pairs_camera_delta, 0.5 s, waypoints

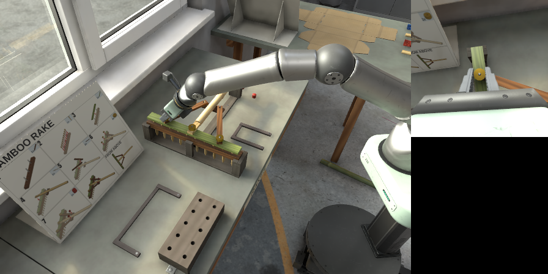R -135 -74 1104, -51 33 79, 53 -61 59, 23. Camera 878, 0 -69 -72

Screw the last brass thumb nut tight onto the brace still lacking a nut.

position x=-1 y=+1 z=+0 rotation rx=+0.2 ry=+24.8 rz=+25.3 grip=-23
